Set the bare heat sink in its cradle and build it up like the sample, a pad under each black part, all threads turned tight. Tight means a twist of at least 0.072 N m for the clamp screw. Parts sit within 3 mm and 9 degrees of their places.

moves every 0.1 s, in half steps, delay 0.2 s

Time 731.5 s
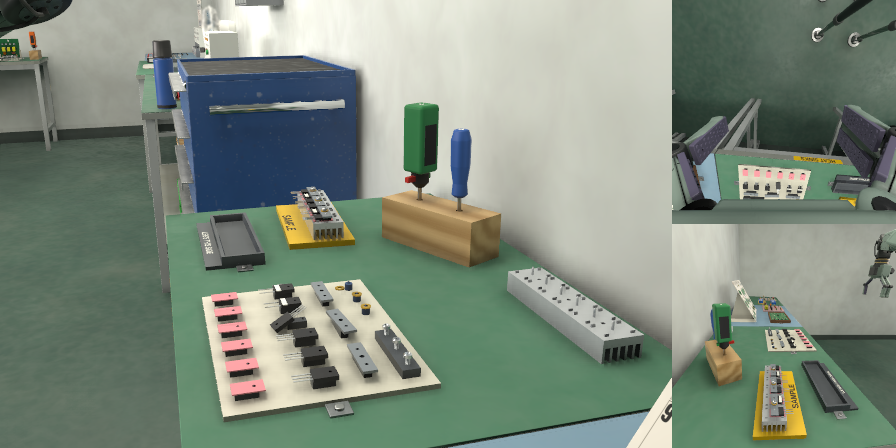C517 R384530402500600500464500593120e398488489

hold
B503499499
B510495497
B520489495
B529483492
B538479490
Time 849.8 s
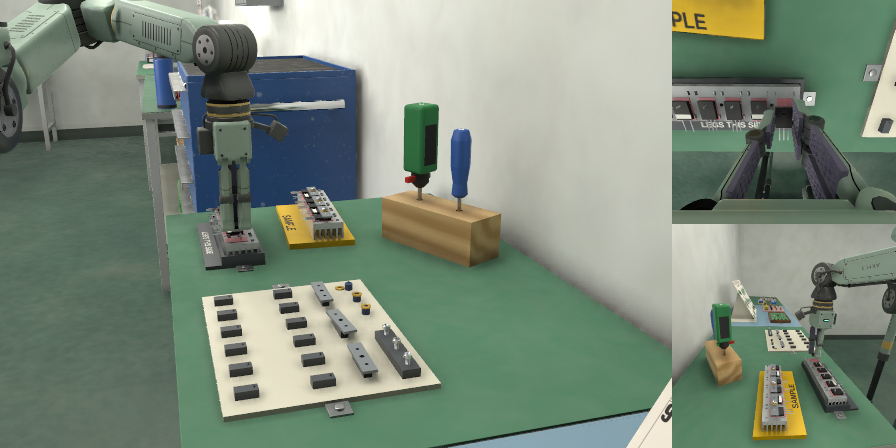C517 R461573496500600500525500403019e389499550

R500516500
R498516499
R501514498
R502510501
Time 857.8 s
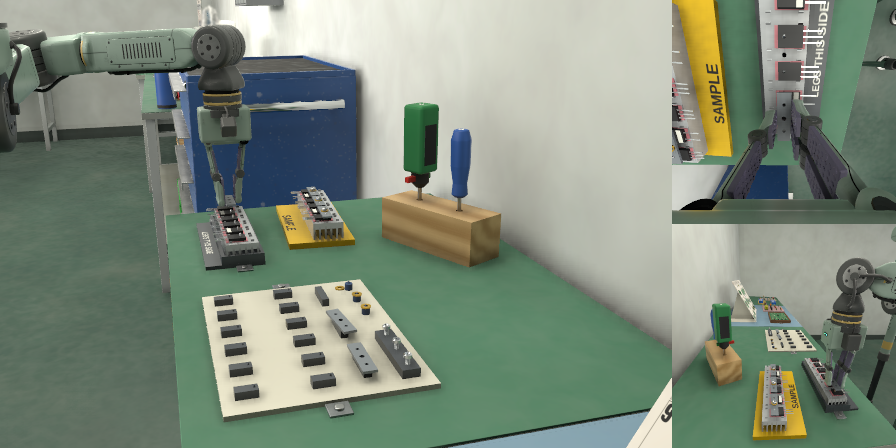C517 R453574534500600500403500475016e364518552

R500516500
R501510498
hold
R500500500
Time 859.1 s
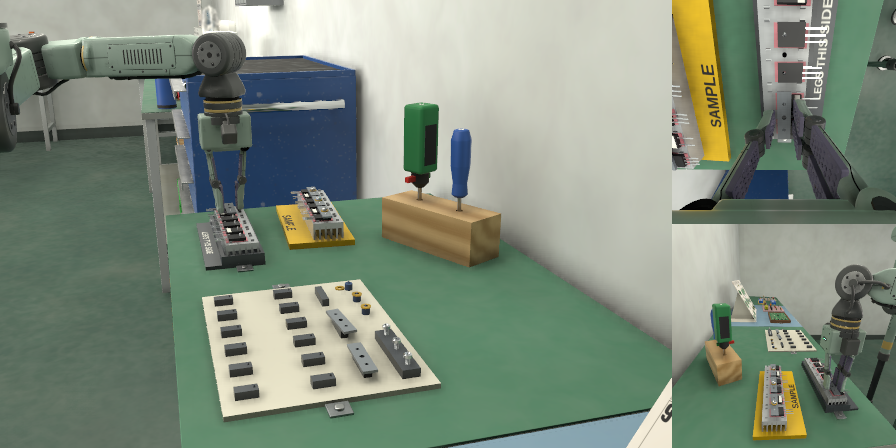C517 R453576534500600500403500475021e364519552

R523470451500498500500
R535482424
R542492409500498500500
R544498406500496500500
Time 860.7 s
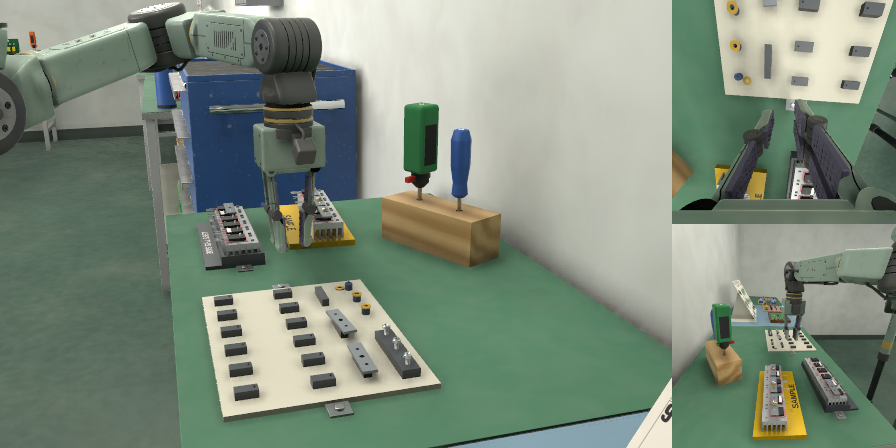C517 R487571462499600500405499468024e434507535

R545500404498498499500
R543504408498498499500
R537514420
R527524440498498499500
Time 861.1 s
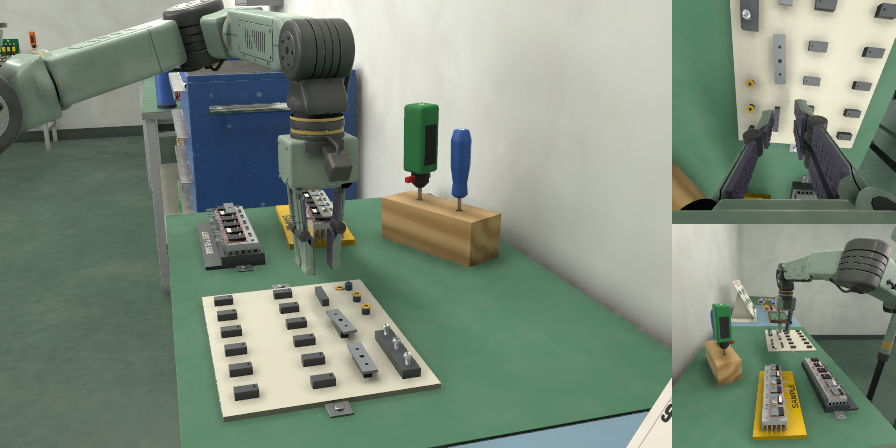C517 R497571442499600500406499466024e451507519

R516532465
R507534486
R504524497
hold
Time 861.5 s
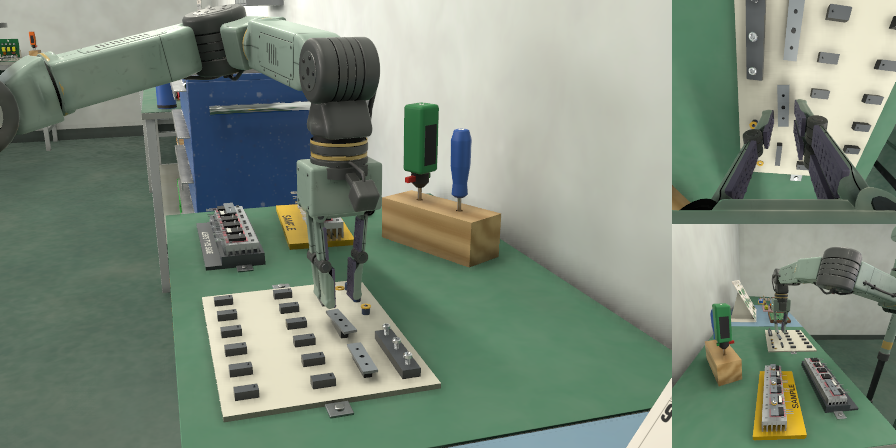C517 R501577433499600500406499465024e457510512

hold
hold
R499506502
R499512502501500498500
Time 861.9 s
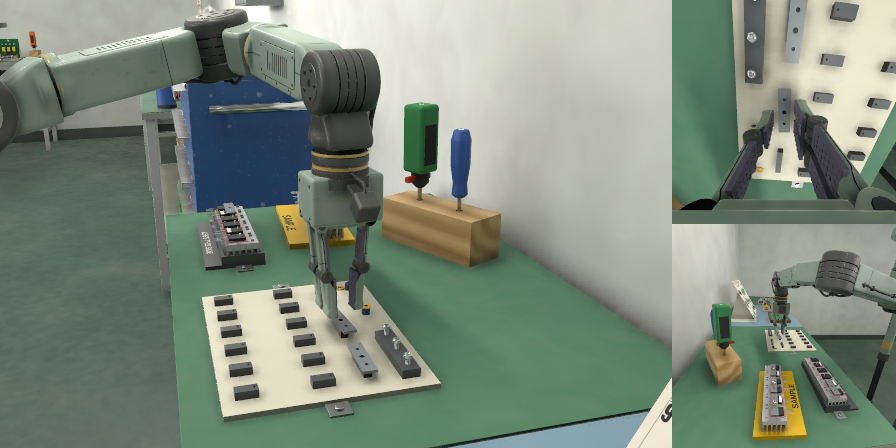C517 R501578433500600499406499465024e457511512

R500516500
R498518499
R500516500
R500514500
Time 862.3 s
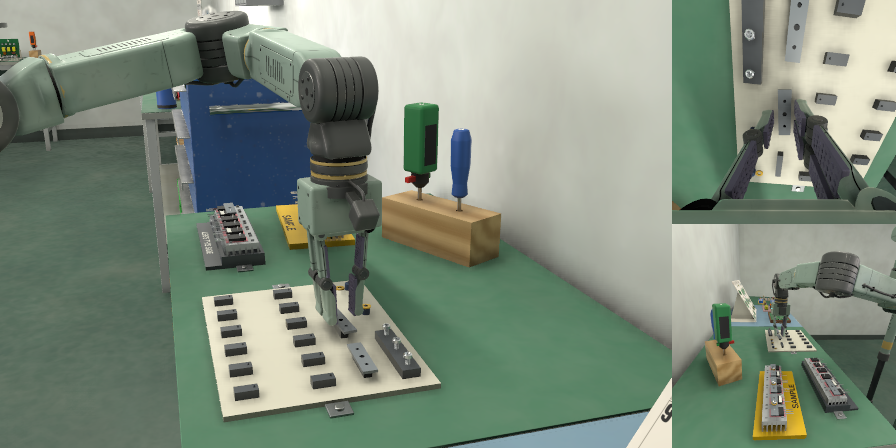C517 R501581433500600500406500465024e458512512

hold
hold
hold
R500500500500500500486
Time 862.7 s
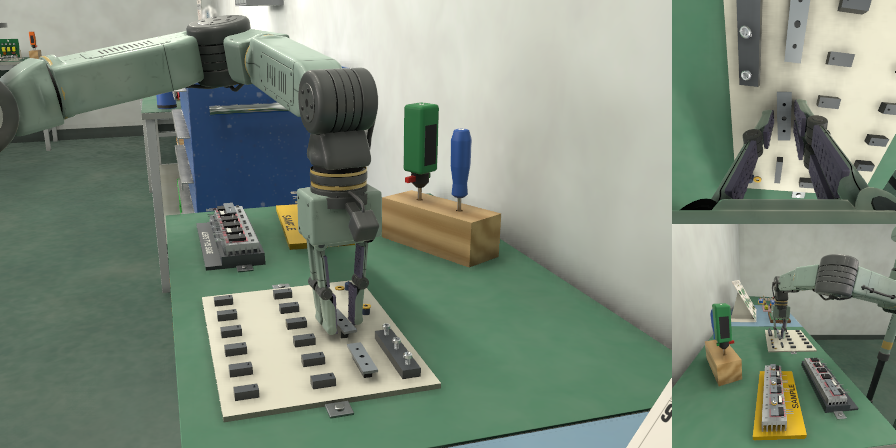C517 R501583433500600500406500465024e458513512

hold
hold
hold
hold
hold
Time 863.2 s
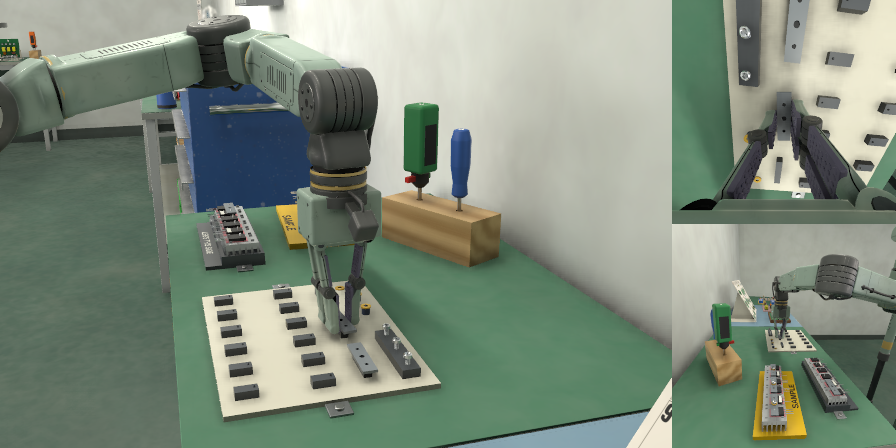C517 R501583433500600500406500465016e458513512

R502500501500500500493
hold
hold
R502478501
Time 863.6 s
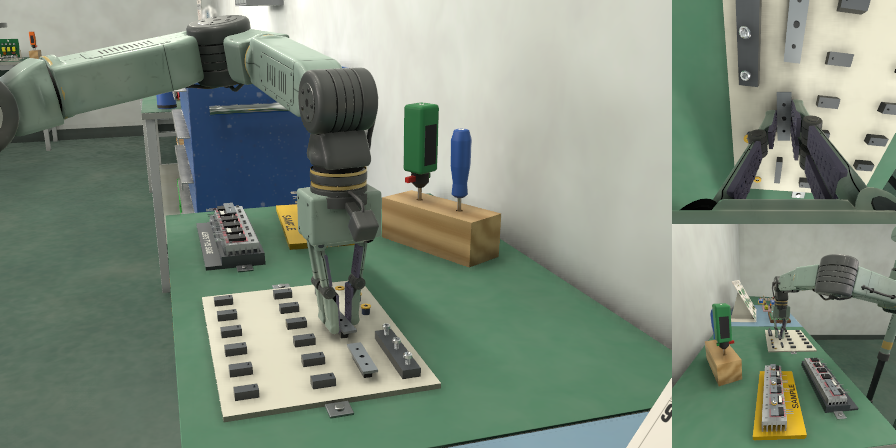C517 R501583433500600500406500465016e458513512

R497456505
R484442528
R471442552500502500500
R459460576500504500500
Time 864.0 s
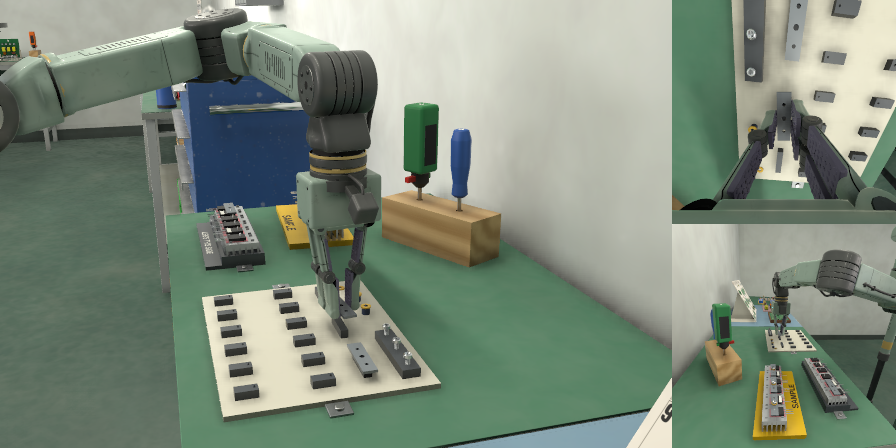C517 R500576435500600500406500465016e455509514

R451486587501504503500e436500575
R449498591501504503500
R448500592501504503500
R447500594502504501500
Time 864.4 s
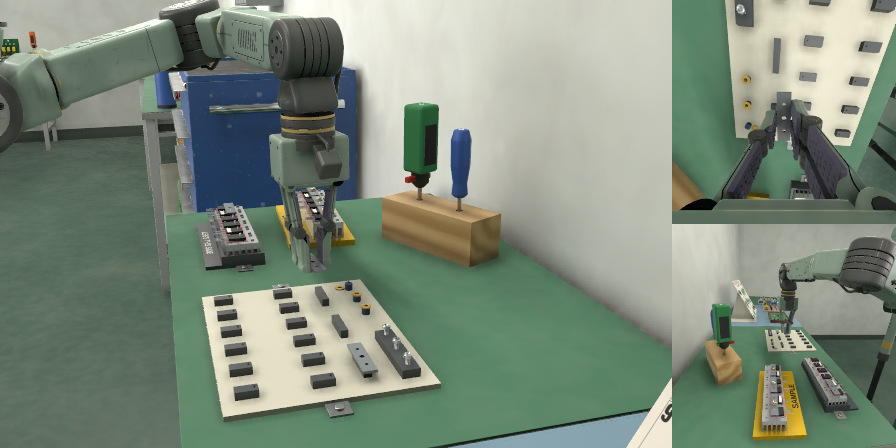C517 R490570453501600500405500468016e442507530

R448500592500504500500
R447502594499504502500
R448502592501504503500
R450500593502504501500
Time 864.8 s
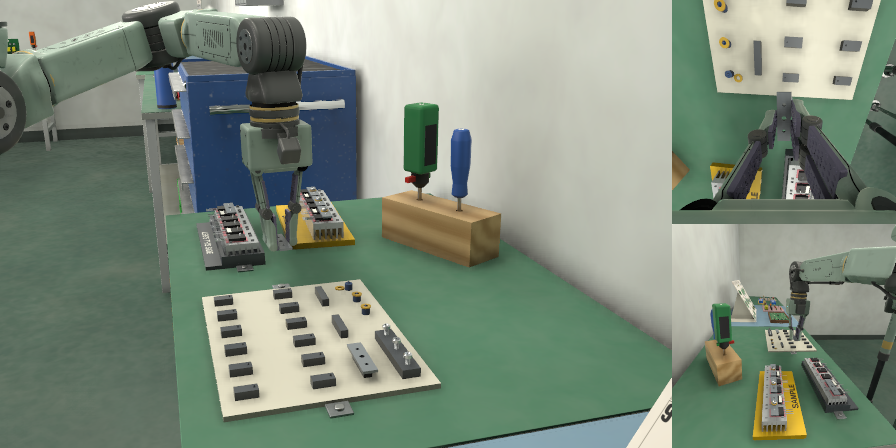C517 R478570473501600499404500470016e421508544

R451500592502504501500
R450502589
R454506580499504502500
R467514560
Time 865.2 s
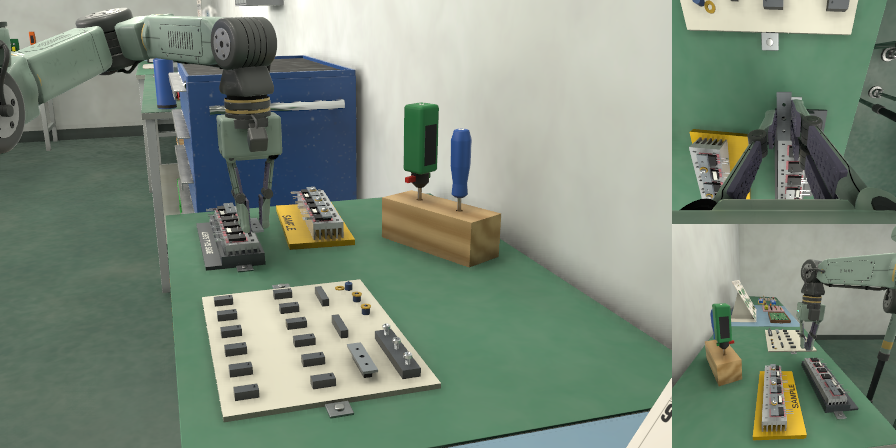C517 R467571492500600500404500473016e398510552

R482520536502502501500
R493514514
hold
R500500500
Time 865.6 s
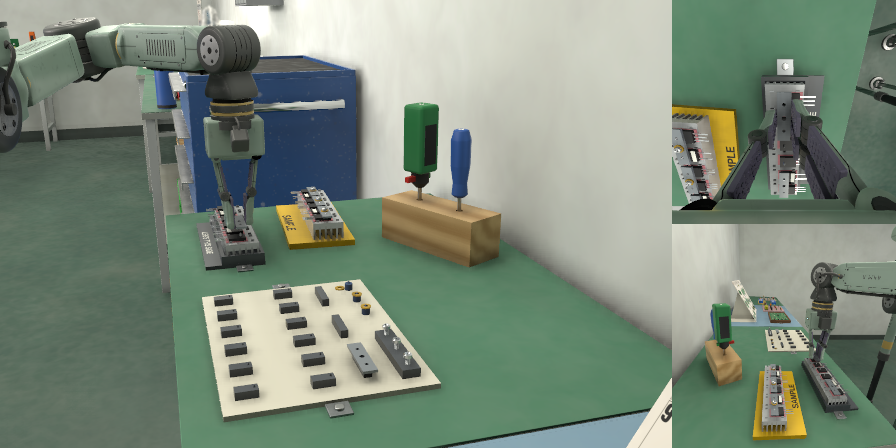C517 R462574501500600500403500475016e388513553

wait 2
R500504500
R500506500
R500512500
R500516500
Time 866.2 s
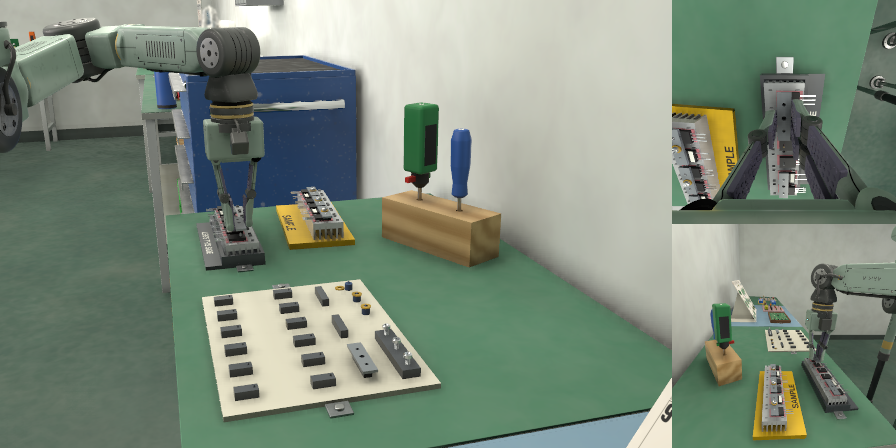C517 R462574501500600500403500475016e388513553

R500512500
hold
hold
R500500500500500500510
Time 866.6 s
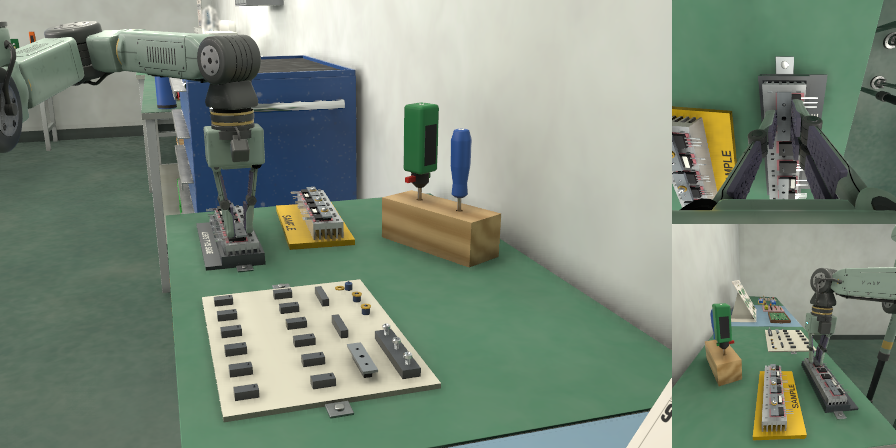C517 R462577501500600500403500475016e388514553

R500500500500500500505
hold
hold
hold
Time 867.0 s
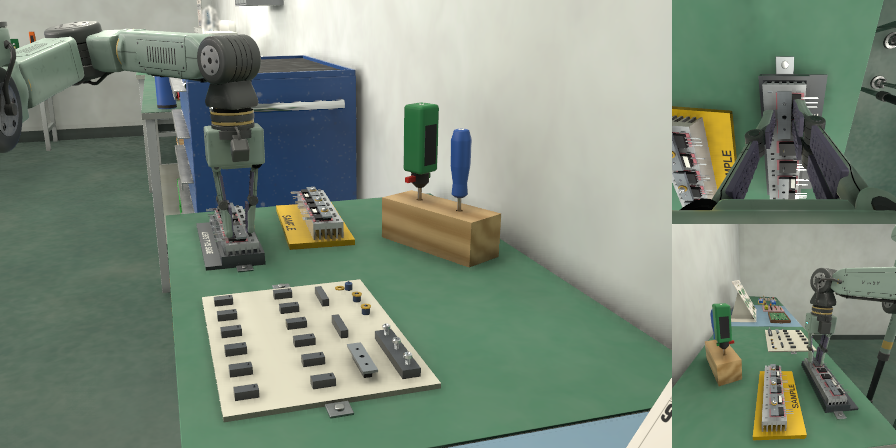C517 R462576501500600500403500475021e388514553

hold
R505484491
R511468479500500500503
R523468451
R537480424
R544492410
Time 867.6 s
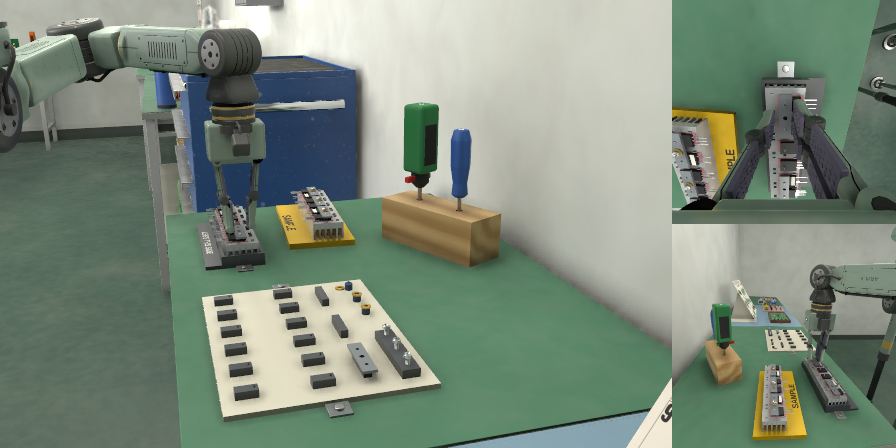C517 R463572498500600500403500474023e394511552

R544498406
R545500404
R545500404e603498452
R544500406
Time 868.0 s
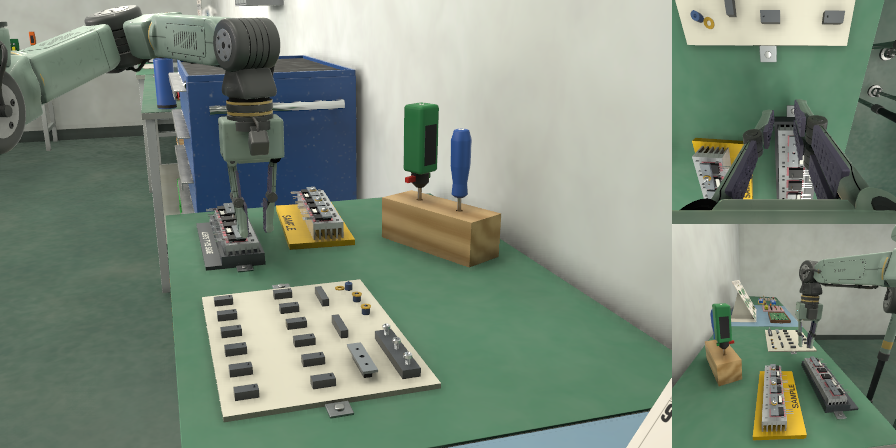C517 R473571478500600500403500475024e417508545

R544500406
R547500405
R547500405
R545500404
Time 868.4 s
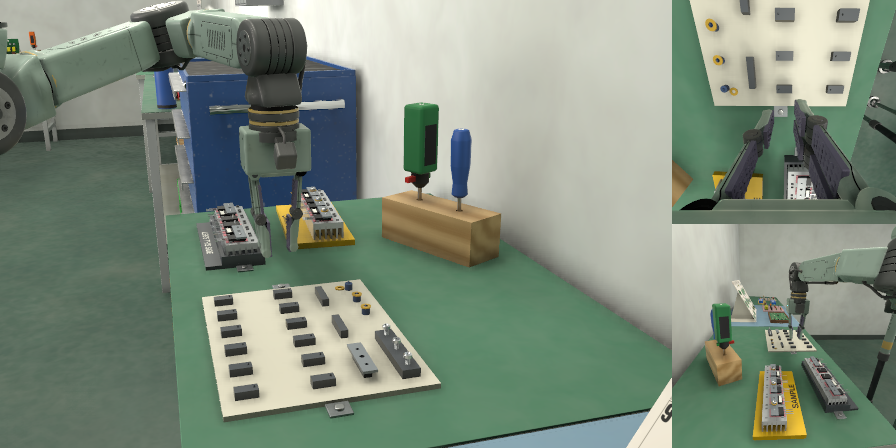C517 R483570458499600500403500475024e438507532

R546500402
R545500404
R546500407
R547500405
